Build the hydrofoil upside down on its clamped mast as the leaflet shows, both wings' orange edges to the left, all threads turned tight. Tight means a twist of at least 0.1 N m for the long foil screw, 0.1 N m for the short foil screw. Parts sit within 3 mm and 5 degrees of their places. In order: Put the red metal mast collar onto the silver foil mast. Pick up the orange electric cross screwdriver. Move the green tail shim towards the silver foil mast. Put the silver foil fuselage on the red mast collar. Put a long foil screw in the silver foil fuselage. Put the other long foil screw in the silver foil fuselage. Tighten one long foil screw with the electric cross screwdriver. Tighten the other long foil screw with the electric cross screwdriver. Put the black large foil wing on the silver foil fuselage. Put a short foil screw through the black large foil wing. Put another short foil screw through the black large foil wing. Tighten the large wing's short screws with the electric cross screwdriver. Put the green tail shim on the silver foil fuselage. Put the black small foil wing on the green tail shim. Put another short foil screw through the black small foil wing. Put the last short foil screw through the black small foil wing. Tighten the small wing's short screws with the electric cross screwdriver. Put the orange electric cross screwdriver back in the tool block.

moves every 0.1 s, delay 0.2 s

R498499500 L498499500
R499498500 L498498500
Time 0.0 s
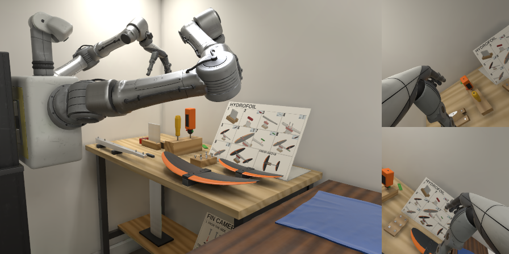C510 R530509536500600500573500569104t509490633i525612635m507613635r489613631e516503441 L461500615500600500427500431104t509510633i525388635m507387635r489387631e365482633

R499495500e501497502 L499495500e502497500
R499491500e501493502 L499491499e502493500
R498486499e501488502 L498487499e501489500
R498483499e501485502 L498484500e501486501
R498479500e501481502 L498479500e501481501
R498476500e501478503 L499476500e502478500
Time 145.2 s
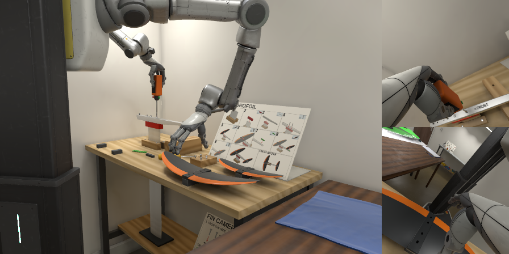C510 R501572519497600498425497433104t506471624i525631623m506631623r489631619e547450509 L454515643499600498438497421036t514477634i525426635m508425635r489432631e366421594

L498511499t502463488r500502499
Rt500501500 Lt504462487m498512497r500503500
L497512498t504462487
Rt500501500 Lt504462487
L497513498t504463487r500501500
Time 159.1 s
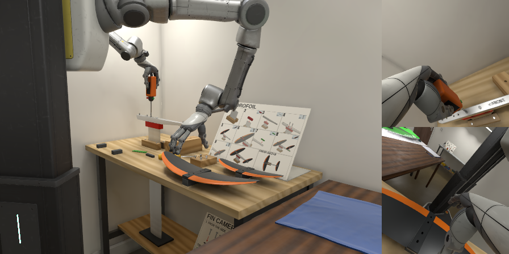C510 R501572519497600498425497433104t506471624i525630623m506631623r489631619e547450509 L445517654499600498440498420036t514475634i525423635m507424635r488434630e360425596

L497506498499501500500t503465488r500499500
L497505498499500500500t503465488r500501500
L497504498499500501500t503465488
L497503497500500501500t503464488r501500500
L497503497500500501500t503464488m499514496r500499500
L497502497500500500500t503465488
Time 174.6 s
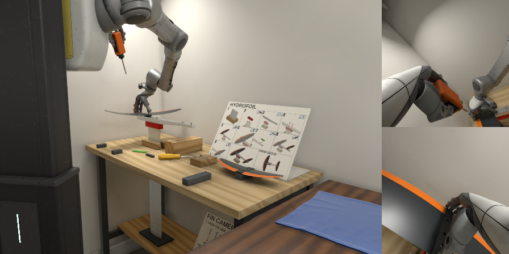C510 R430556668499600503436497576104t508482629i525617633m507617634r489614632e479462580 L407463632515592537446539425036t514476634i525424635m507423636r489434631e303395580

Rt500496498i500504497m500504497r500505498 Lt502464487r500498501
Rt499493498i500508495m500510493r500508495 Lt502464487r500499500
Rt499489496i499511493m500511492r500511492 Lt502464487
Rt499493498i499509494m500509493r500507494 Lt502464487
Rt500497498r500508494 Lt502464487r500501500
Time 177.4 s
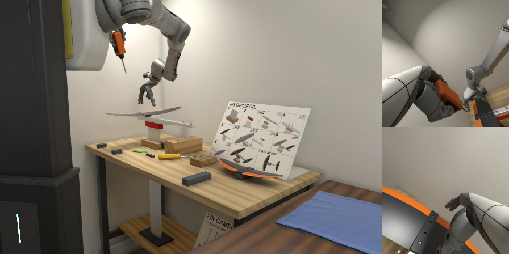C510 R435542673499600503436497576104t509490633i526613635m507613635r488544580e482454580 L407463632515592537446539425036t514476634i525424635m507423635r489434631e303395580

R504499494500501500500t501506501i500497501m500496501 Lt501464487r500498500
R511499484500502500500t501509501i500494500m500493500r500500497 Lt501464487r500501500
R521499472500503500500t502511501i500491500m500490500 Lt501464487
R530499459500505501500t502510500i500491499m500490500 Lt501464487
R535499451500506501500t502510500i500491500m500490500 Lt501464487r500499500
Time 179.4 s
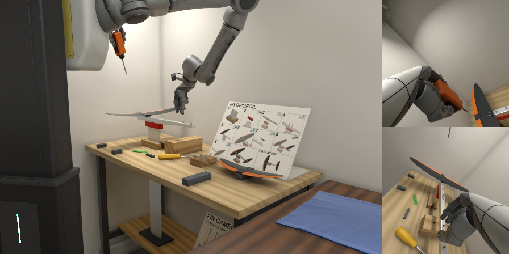C510 R490543586498600505467494594023t515531634i525570635m507570635r489544571e545435510 L408463632515592537446539425036t514476634i525424635m507423635r489433631e303395580

R536534464500509501500t500502500i500500501m500499500r500500499 Lt501464487r500502500
R533547480499509500500t499495502i501503501m500503501r500500501 Lt501464487
R529554495499508500500e502538508 Lt501464487r500499500
R522554506500507500500i500501500e499541518 Lt501464487r500497500
R516546510501505500500t500499500e498537516 Lt501464487r500498500
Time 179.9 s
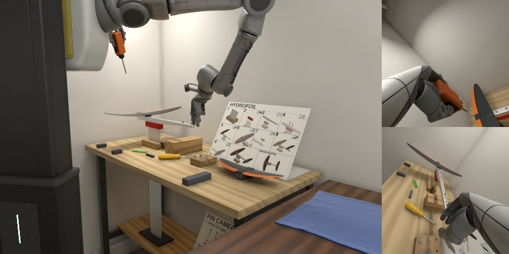C510 R507556568499600506480494598017t516535634i525569635m507568635r489544570e549443495 L408463632515592537446539425036t514476634i525424636m507423636r488434631e303395580

R510534509500504500500 Lt501464487r500502499
R507520505 Lt501464487r500504499
Lt501464487
R500501500 Lt501464487r500501500
Lt501464487i498520494r500499501
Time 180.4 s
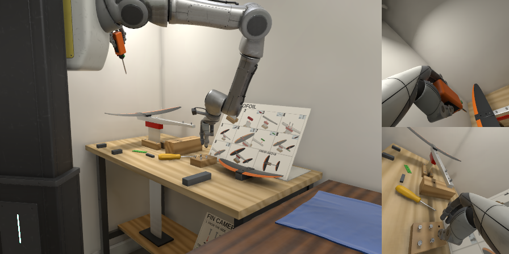C510 R516578572498600505488494599021t515532634i525570635m507569635r489544571e548460501 L408463632515592537446539425036t514476634i525424636m507423635r488434630e303395580

Lt501464487r501498501
R499498499 Lt501464487
Lt501464487r500498500
R496501499 Lt501464487r500499500
R491506500 Lt501464487r500501500
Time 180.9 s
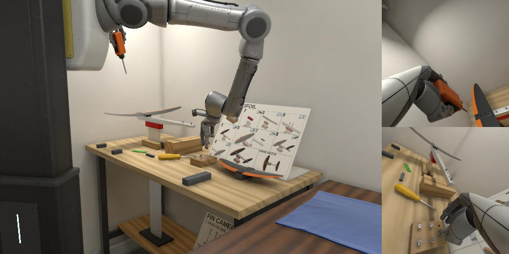C510 R515578572498600505488494599021t515532634i525570635m507569635r489544571e548460501 L408463632515592537446539425036t514476634i526424636m508423636r489433631e303395580

R487512501 Lt501464487i498519494
R486517501 Lt501464487
R489519501 Lt501464487r500498500
R493517500e496515509 Lt501464487i497519495
R497511499e497510507 Lt501464487r500499500
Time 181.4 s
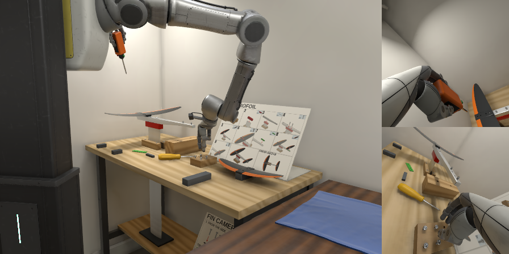C510 R511584572498600505488494599021t515532634i525570635m507569635r489544571e547466505 L408463632515592537446539425036t514476634i526424635m508423635r489434631e303395580

R499505499 Lt501464488r500502499
Lt501464487r500503499
Lt501464487r500502500
R499498499 Lt501464487r500501500
Lt501464487r500499500
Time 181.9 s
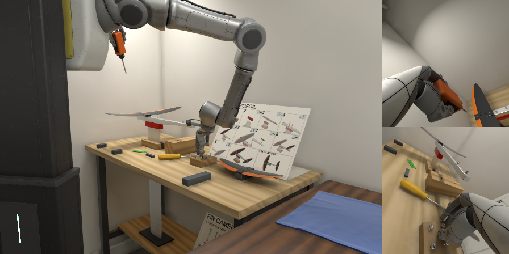C510 R510588573498600506488494599021t515532634i525570635m507569635r489544571e546469507 L408463632515592537446539425036t514476634i526424636m507423635r488434630e303395580

Lt501464487r500498501
R498498500 Lt501464487r500499500
Lt501464487r500501500
Lt501464487
Lt501464487
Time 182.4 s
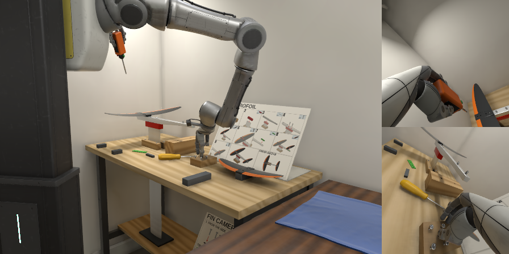C510 R510588573498600506488494599021t515532634i525570635m507569635r489544571e546469507 L408463632515592537446539425036t514476634i526424636m507423636r488434631e303395580

Lt501464487r501499500
Rt500502500i500499500m500499500 Lt501464487
Rt501505500i500495500m500496500 Lt501464487
Lt501464487r500501500
Rt501505500i500495500m500496500 Lt501464487
Rt501504500i500495500m500496500 Lt501464487
Rt501504500i500495500m500496500 Lt501464487r500499500
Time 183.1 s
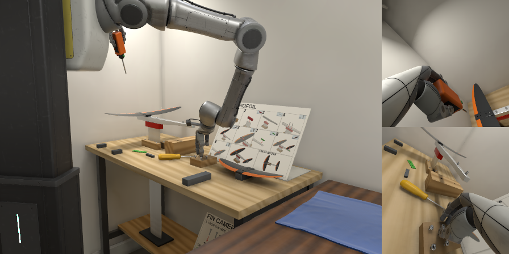C510 R510588573498600506488494599013t516536634i525565635m507566635r489544571e546469507 L408463632515592537446539425036t514476634i526424636m507423636r489433631e303395580

Rt501504500i500495500m500496500 Lt501464487
Rt501504500i500495500m500495500 Lt501464487
Rt500501500i500497500m500499500 Lt501464487r500501500
Rt500502499i500500499r500500499 Lt501464487r500502500
Rr500500498 Lt501464487r500501500
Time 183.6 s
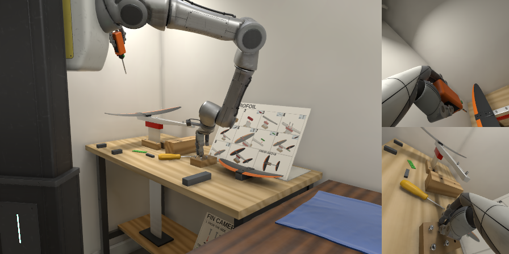C510 R510588573498600506488494599003t517541635i526559636m507560636r489544571e546469507 L408463632515592537446539425036t514476634i526424636m507423636r489433630e303395580

Lt501464487r500498500
Rm500499499 Lt501464487
Lt501464487m498515495r500499500
Lt501464487r500503499
Lt501464487
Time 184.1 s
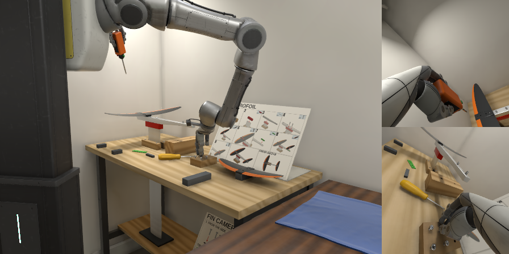C510 R510588573498600506488494599003t517541634i526559635m507562635r489544569e546469507 L408463632515592537446539425036t514476634i526424636m507423636r488433630e303395580

R499492500 Lt501464487i498520494r500501500
R499484500 Lt501464487
R499475499 Lt501464487r501500500
R499467499 Lt501464487r501499500
R499456498e505463493 Lt501464487
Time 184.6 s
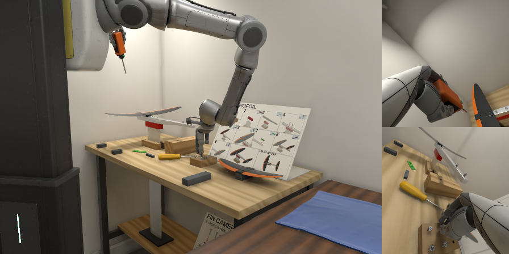C510 R510584573498600506488494599003t517541634i526559635m507562635r489544569e547464506 L408463632515592537446539425036t514476634i526424636m506423636r488434630e303395580

R499445499e505455490 Lt501464487r500501500
R498438501e502452487 Lt501464487r500502500
R494435505 Lt501464487r500501500
R485440516 Lt501464487r500499500
R476449528 Lt501464487r500498501
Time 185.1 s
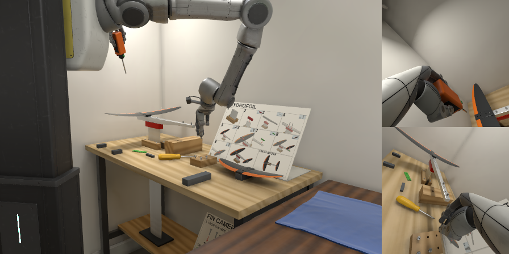C510 R510559573499600506488494599003t517541634i526559635m507562635r489544569e548442499 L408463632515592537446539425036t514476634i526424636m506423636r489434631e303395580

R468467540 Lt501464487r500499500
R462482547 Lt501464487
R459493551 Lt501464487
R458496552501501499500 Lt501464487r500501500
R457497551 Lt501464487
